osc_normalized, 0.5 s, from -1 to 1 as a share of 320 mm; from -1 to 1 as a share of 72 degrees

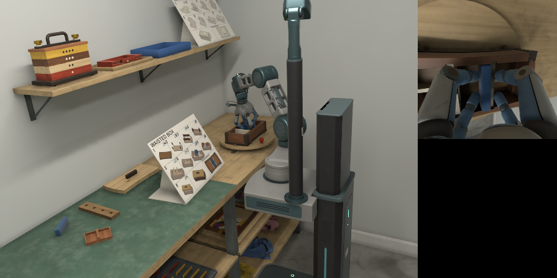R 442 -479 96, 1 -30 -95, -71 -68 21, 46, tips 0 -33 157, 33 0 157, 0 32 157, -33 0 157. Base. Camera -485 1410 817, 50 -79 -35, -86 -50 -9

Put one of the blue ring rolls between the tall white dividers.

[0.000, -0.008, -0.060, 0.186, -0.005, -0.002, 0.64, 0.000, 0.014, -0.003, -0.023, 0.000, -0.006, 0.000, -0.024, -0.007, 0.024, 0.000, -0.006, 0.000, 0.000, 0.000]
